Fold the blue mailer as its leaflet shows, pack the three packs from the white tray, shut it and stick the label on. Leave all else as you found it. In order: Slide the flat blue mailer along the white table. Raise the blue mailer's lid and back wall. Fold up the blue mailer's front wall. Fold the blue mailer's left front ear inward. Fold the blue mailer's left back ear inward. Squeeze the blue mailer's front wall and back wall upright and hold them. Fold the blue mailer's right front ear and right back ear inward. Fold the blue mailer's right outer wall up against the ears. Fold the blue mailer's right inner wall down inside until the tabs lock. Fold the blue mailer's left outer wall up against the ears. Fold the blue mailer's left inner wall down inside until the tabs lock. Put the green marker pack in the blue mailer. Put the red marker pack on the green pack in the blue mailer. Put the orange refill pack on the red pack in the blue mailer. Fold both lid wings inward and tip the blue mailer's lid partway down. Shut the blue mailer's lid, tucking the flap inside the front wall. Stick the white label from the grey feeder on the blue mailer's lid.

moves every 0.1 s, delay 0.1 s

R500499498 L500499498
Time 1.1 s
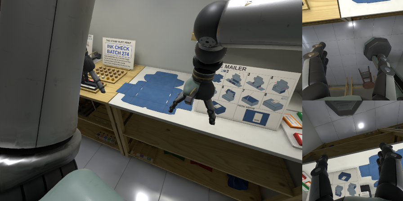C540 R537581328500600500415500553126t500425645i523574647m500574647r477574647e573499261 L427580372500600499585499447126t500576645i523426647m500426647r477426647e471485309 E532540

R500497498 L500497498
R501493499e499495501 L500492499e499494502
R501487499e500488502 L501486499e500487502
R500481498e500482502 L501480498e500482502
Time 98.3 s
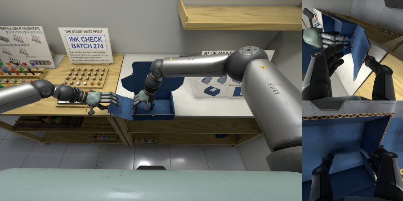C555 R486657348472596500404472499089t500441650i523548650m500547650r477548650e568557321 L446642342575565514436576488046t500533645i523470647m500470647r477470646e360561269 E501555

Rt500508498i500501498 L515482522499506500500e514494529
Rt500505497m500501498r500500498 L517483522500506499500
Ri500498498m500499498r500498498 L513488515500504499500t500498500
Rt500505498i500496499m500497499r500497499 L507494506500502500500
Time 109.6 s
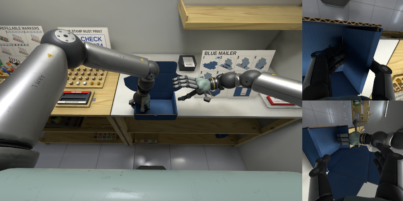C555 R535619346406534500466406500114t500432645i523564647m500563647r477563647e632562277 L479659345477597499403477500038t500528644i523472646m500472646r477472646e440547322 E501555

Rt500502500i500490500m500490500r500489500 Lt500492499i500505500m500505500r500505500
Rt500506500i500490500m500495500r500496500 Lt500491498i500505499m500505499r500505499
Rt500510500i500496500m500495500r500496500 Lt500491498i500506499m500506499r500506499
R497501498500499500500t500511500i500497500r500497500 L499500499t500490498i500506499m500506499r500506499
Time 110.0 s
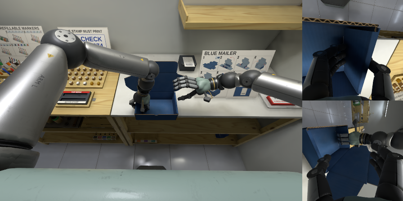C555 R535619346406534500466406500102t500434645i523553647m500554647r477553647e632562277 L479659345477597499403477500031t500524644i523475646m500475646r477475646e440547322 E501555

R493505497500496500500t500512500 L497500499t500491498i500507499m500506499r500506499
R490508496500495500500t500504500i500496500m500497500 L495500499t500490498i500507499m500507499r500507499
R490509497500495499500t500514501i500490500m500491500r500491500 L494501499t500489497i500508498r500508498
R490509496500494499500t500500499i500499500m500499500r500499500 L494501499t500488496i500508498m500508498r500508498
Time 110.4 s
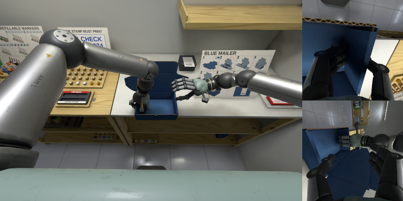C555 R532622345406534496466406498089t500444645i523551647m500551647r477551647e630563280 L478659345477597499403477500026t500521643i523477646m500477646r477477646e439547322 E501555

R490508496500494500500t500503499i500502500m500502500r500501500 L494501499500500499500t500488496i500509498m500509498r500509498
R490509496500494500500 L495501499500500498500t500487496
R490509496500495500500 L495501499500500498500t500486496i500510498m500509498r500510498
R492506497500496500500 L495501499t500485495i500510497m500510498r500510497
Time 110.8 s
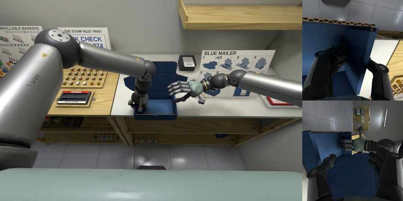C555 R528626344407534487466406495084t500448645i523549647m500550647r477549647e625564286 L477659345479598499402479501024t500520643i523479646m500479646r477479646e436547322 E501555

hold
Lt500485495i500512497m500511497r500511497
R499499499 Lt500485495i500511497m500511497r500511497
Lt500485494i500511497m500511497r500511497
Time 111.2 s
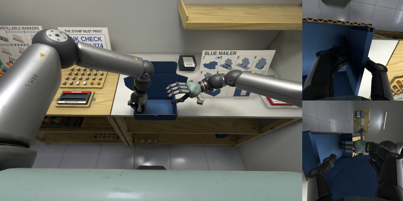C555 R527628343407534484467406494084t500448645i523550647m500550647r477550647e624565288 L476659345480598499402480501016t500516643i523483646m500482646r477483645e435547322 E501555

Lt500484494i500511497m500511497r500511497
Lt500485494i500511497m500511497r500511497
Lt500486494i500511496m500510496r500510496
Lt500485494i500511496m500511496r500511496
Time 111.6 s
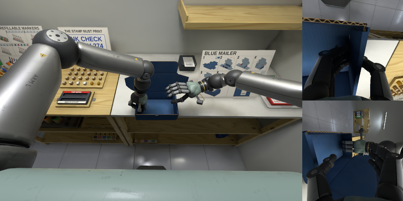C555 R527628343407534484466406494084t500448645i523550647m500550647r477550647e624565288 L476660345480598499402480501006t500510641i523487645m500487645r477487645e435547322 E501555

Lt500484493i500512496r500511496
Lt500483492i500512495m500511496
Lt500482491i500513495m500512495r500512495
hold
Lt500481490i500514494m500513495r500513495
hold
Lt500479489m500514494r500514494
Li500515494r500515494
R499503499 Lt500482491i500513495m500512495r500512495
R499511499 Lt500488495i500509497m500509497r500509497
R499514499 Lt500493498i500507498m500506498r500506498
R499511498 Lt500495499i500506498m500505499r500505499
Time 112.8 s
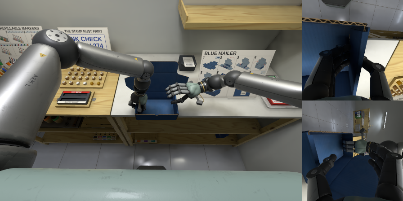C555 R527630343407534484466406494084t500448645i523550647m500550647r477550647e623566289 L476659345480598499402480501005t500511642i523488646m500488646r477488645e435547322 E501555

R499506499 L498500499500500495500t500497500i500505498m500504499r500504499
R499505499 L496501499500500486500t500498500i500504498m500503499r500503499
R498506499t500497500 L494502500500500479500i500503499m500502499
Rt500495500 L493502500500500477500i500503499m500503499r500503499
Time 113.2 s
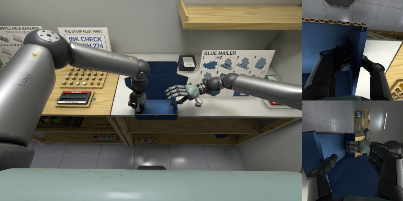C555 R526633343407534484467406494081t500452645i523550647m500550647r477550647e622567289 L476660345490599499401490500006t500512644i523488646m500488646r477488646e427547321 E501555

Rt500492500 L493502500500500477500
Rt500491500 L494502500500500477500t500498500m500503499e448513479
Rt500490499 L494502500500500477500t500499500e454514478
Rt500489499 L493503500500500477500
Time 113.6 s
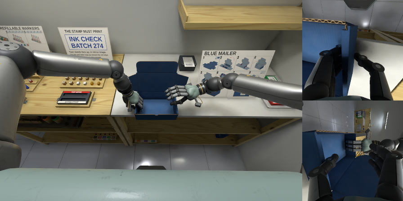C555 R527634344408535484466406494080t500453646i523550647m500550647r477550647e622567290 L476661346524597500403524500006t500512644i523488646m500488646r477488646e403552314 E501555

L494503500501500482500m500503499
Rt500488498 L495501500501500492500
Rt500487498 L497501500500500498500
Rt500487498
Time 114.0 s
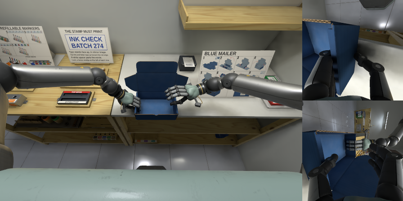C555 R527634344408535484466406494081t500452646i523550647m500550647r477550647e622567290 L475661346546589500411546501007t500512644i523487646m500487647r477487646e390557307 E501555

Rt500487498
Rt500486498
Rt500486497 L497503500
Rt500485497 L497508500
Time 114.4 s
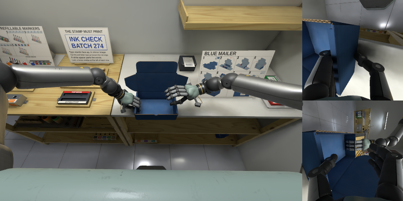C555 R526634344408535484466406493082t500451645i523550647m500550647r477550647e622567290 L475661346547588500412547501007t500512644i523487646m500487647r477487646e390557307 E501555

L496513500
Rt500485497 L495517499
L494518499t500498499i500503499m500503499r500503499
L494517499
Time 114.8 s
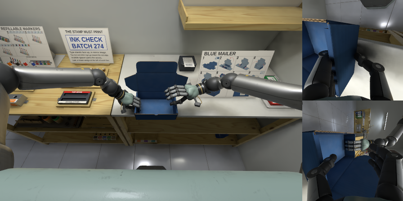C555 R526634344408534484466406493084t500449645i523550647m500550647r477550647e622568291 L475662347547588501412547501008t500512644i523486646m500486646r477487646e390559307 E501555

hold
hold
R502501500t500486497 L496512499499499505500t500496499i500506499m500506499r500505499
R502495500 L497509499499499510500t500486494i500512497m500512497r500511497
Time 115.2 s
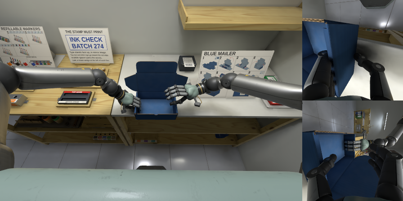C555 R526633345408534484466406493085t500448645i523550647m500550647r477550647e622568292 L475663347546589501411546501008t500511643i523484646m500485646r477485646e391559308 E501555

R502490500 L499505499499500512500t500477487i500518494m500518494r500517494
R501487500 L500501498499500512500t500475484i500519492m500519492r500519492
R500485499500500500500t500501500 L500497498499499512500e524487513
R500485498500499499500t500509502 L502495498500499512500i500517493r500517493
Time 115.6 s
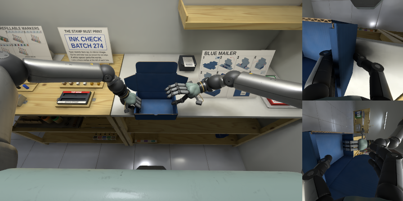C555 R526630344407534484466406494096t500437642i523550647m500550647r477550647e623566289 L474663346532595501405532501003t500508642i523487646m500488646r477487646e397555311 E501555

R509489498502496497500t500511503 L510496499500500507500t500475484
R518493497503493494500t500509502 L517498499m500516493
R523494498503492492500 L519499501
R523494497503492492500 L519500500
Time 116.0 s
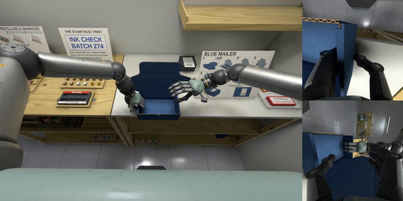C555 R532626343411540479461409489087t500446645i523550647m500550647r477550647e624561289 L479662346521598500402521500003t500509642i523488646m500488646r477488646e407553315 E501555

R523494497503492492500 L519500500
R523495497503492492500 L519499500
R523494497503492492500 L519499500501501500500
R523494497503492492500 L519499501
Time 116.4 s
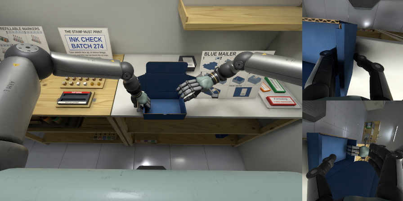C555 R543624342419552471453414480085t500447645i523550647m500550647r477550647e622551291 L488662347521598500402521500003t500509642i523488646m500488646r477488646e414554318 E501555

R522494497503492492500 L519499500
R523494497503492492500 L519499500e522500506
R522494496503492492500 L518500500
R523494496503492492500 L519499501
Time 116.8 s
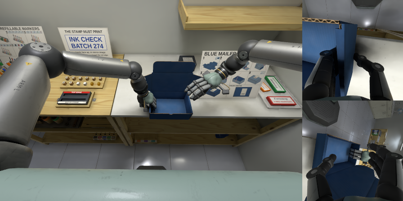C555 R552622341428560465447420471085t500447645i523550647m500550647r477550647e619541294 L495662347521598500402521501003t500509642i523488646m500488646r477488646e421555320 E501555

R522495497503492492500e485483510 L518499501
R520495497503492492500e486487510 L517499500
R512496497e490493507 L510499499
R503498498500498498500 L503499499
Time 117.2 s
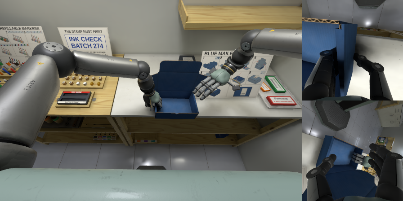C555 R563620340440570461442428461085t500447645i523550647m500550647r477550647e615533296 L504662348521598500402521501003t500509642i523488646m500488646r477488646e429555321 E501555

hold
R498499499
hold
hold
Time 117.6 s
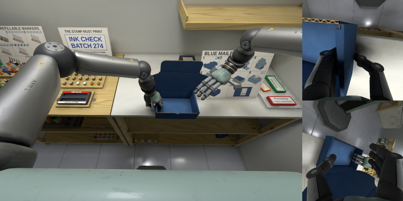C555 R564619339442571460442429460085t500447645i523550647m500550647r477550647e614532297 L505662348521598501402521501003t500509642i523488646m500488646r477488646e430555321 E501555

L498500499
L497499499
L497499499
L498499499
hold
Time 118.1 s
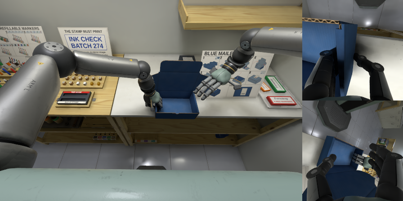C555 R564619339442571460442429460085t500447645i523550647m500550647r477550647e614532297 L504662348521598501402521501003t500509642i523488646m500488646r477488646e429555321 E501555

hold
Ri500501500r500501500 Lt500484491i500510496m500510496r500510496
Lt500497499i500502500m500502500r500502500
Lt500501500i500499500m500499500r500499500
hold
Lt500500499i500499499m500499499r500499499
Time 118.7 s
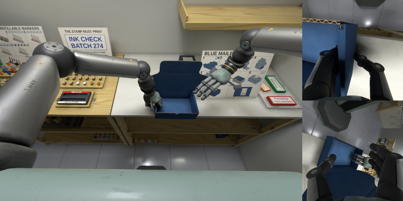C555 R564619339442571460442429460085t500447645i523551647m500550647r477551647e614532297 L504662348521598501402521501007t500511643i523487646m500487646r477487646e429555321 E501555

Li500499500m500499500r500499500
Lt500503500i500496500m500496500r500496500
Lt500510501i500492500m500492500r500492500
Lt500516501i500489500m500489500r500489500
Lt500516502i500487501m500488501r500488501
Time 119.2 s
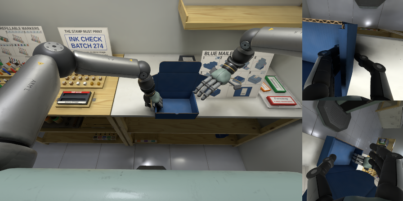C555 R564619339442571460442429460085t500447645i523551647m500550647r477551647e614532297 L504662348521598501402521501013t500514643i523483646m500483646r477483646e429555321 E501555

Lt500515501i500487500m500487500r500487500
Li500491500m500491500r500491500
Lt500507500i500495500
hold
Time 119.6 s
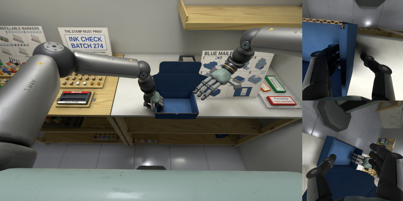C555 R564619339442571460442429460085t500447645i523551647m500550647r477551647e614532297 L504662348521598501402521501044t500531645i523469646m500469646r477469646e429555321 E501555

hold
L499497499500501502500
L499495499499501503500
L500494499499500503500
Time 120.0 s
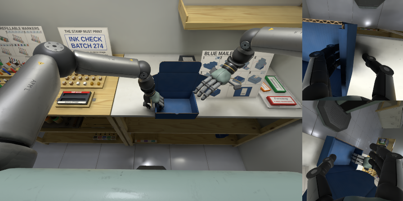C555 R564619339442571460441429460085t500447645i523551647m500550647r477551647e614532297 L504661348520598500402520502049t500534645i523467646m500467646r477467646e430555321 E501555

L500494498500500503500
L500494499500500503500
R497499497502499499500 L500487499500500504500
R492500493505495497500e500502500 L500468499500500508500
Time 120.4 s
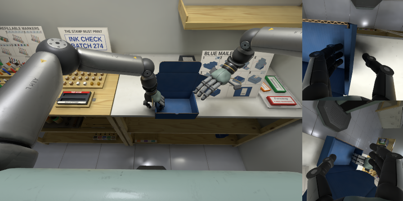C555 R564619339442571460442429460085t500447645i523551647m500550647r477551647e614532297 L504659348516599500401516502049t500534645i523467646m500467646r477467646e433553322 E501555

R489501490507491496500e501501500 L498452498500502510500
R488501489508490495500 L491450498501508509500
R487501489508491495500 L482457498501514506500
R485501490509490495500e500500500 L475462499500520503500e487469495
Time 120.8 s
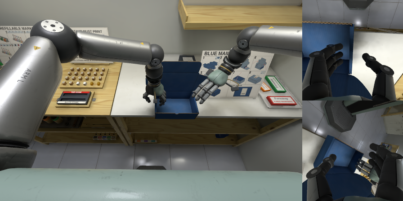C555 R561620337449576461443435450085t500447645i523551647m500550647r477551647e615531295 L503644348504600500400504505049t500534645i523467646m500467646r477467646e438540321 E501555

R486501489509490495500e500503500 L470466499499525501500e480469493
R487502489508490495500 L468468499500527500500
R488501489508491495500 L467470498500525500500
R488501489508491495500 L462471499500524501500
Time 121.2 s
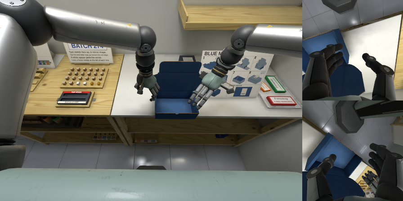C555 R555622332462586465448449432085t500447645i523551647m500550647r477551647e616531295 L491627348500600500409500541049t500534645i523467646m500467646r477467646e429526318 E501555

R488502489508491496500 L457477498500522501500
R488502489508490496500 L451481498501521500500
R487501489508490495500 L447484499501519500500e460486480
R487501489509490495500 L446485499501518500500e461487477
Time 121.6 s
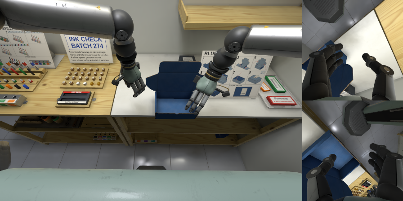C555 R551623328471591470454460421085t500447645i523551647m500550647r477551647e615528295 L475617347500600500426500567049t500534645i523467646m500467646r477467646e412518311 E501555

R487502488509491495500 L447486498501518500500e462491476
R488502488508491495500 L448486498502519500500e464494475
R489501489508490495500 L448486499502519500500e466495474
R489502489508490495500 L448486498501518500500e469497474
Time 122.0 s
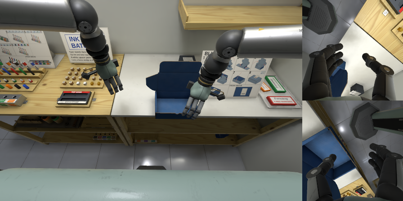C555 R546624324484597481466476409085t500447645i523551647m500550647r477551647e613525297 L449610347502600503451498587049t500534645i523467646m500467646r477467646e395513300 E501555

R488502489508490495500 L446486498501518500500e471498473
R488502489508491496500 L447486498501519501500
R489502488508491496500 L448486499501519501500
R489503488508490495500 L448485498501519500500
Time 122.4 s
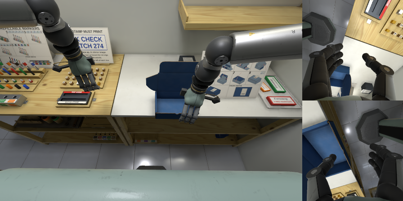C555 R542625320493599490477488403085t500447645i523551647m500550647r477551647e607523300 L429605347503600504474497596049t500534645i523467646m500467646r477467646e381512287 E501555

R491502490507492496500 L457488498501515500500
R495501494504496498500 L477494499501508501500
L496498499
hold
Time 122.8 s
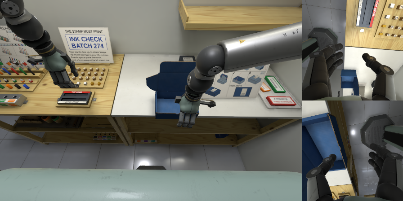C555 R538626316500600501489501401085t500447645i523551647m500550647r477551647e602521304 L409600347505600504498496600049t500534645i523467646m500467646r477467646e374514278 E501555

hold
R501499499
hold
hold
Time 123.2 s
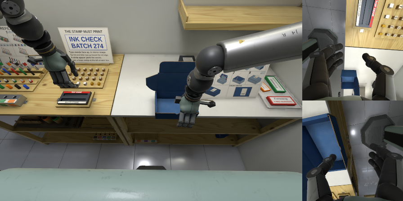C555 R537627316500600500489500401085t500447645i523551647m500550647r477551647e601521303 L409600347504600504499496600049t500534645i523467646m500467646r477467646e373514278 E501555

R501499499 L502498499
R502499499 L502498499
hold
hold
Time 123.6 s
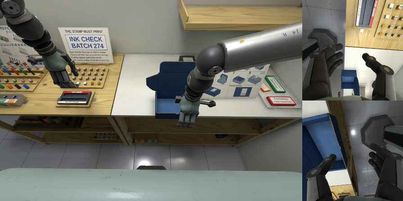C555 R538626316500600500489500401085t500447645i523551647m500550647r477551647e602521303 L409600347504600505499496600049t500534645i523467646m500467646r477467646e374514278 E501555

hold
B501496501
B504488502
B507477504
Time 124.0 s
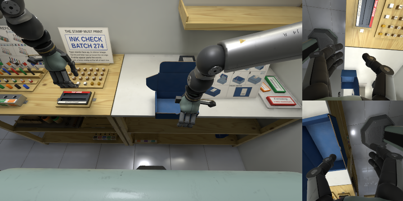C555 R538626316500600500489500401085t500447645i523551647m500550647r477551647e602521303 L409600347504600505499495600049t500534645i523467646m500467646r477467646e374514278 E501555

B510467505
B513458507
B516451508
B518445509
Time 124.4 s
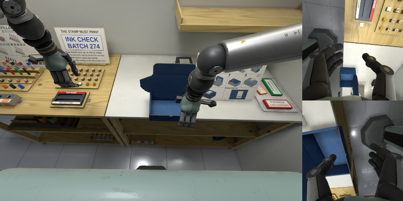C555 R539626317500600500489500401085t500447645i523551647m500550647r477551647e603521303 L410600347504600505499495600049t500534645i523467646m500467646r477467646e375513279 E501555

B519441510
B520439510
B520437510
B520437510
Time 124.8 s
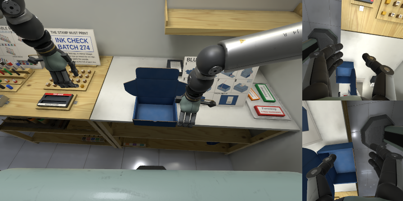C555 R538626316500600500489500401085t500447645i523551647m500550647r477551647e605521305 L409600347504600504499496600049t500534645i523467646m500467646r477467646e377514279 E501555

B519442510
B518444509
B516451508
B514458507
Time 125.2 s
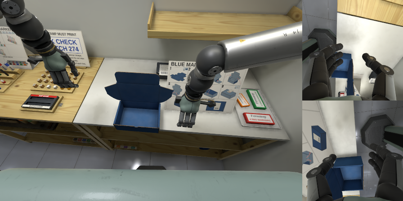C555 R537626316500600500489500401085t500447645i523551647m500550647r477551647e603521304 L409600347504600505499496600049t500534645i523467646m500467646r477467646e376514279 E501555

B511467506
B507476504
B504485503
hold
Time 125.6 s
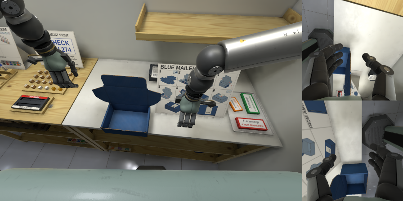C555 R537627316499600500489500401085t500447645i523551647m500550647r477551647e601521303 L409600346503600504499496600049t500534645i523467646m500467646r477467646e373514278 E501555

hold
hold
hold
hold
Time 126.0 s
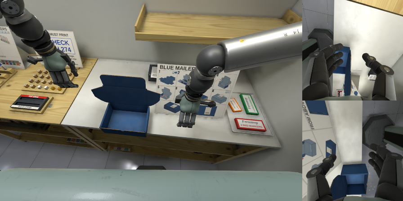C555 R538626316500600501489500401085t500447645i523551647m500550647r477551647e602521303 L409600347504600505498495600049t500534645i523467646m500467646r477467646e374514278 E501555

hold
hold
hold
hold
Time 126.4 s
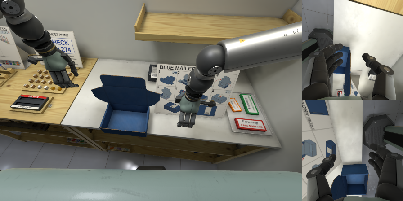C555 R538626316500600500489500401085t500447645i523551647m500550647r477551647e601521303 L409600347504600505499496600049t500534645i523467646m500467646r477467646e374514278 E501555

E496500
E476502
E446505
E417509
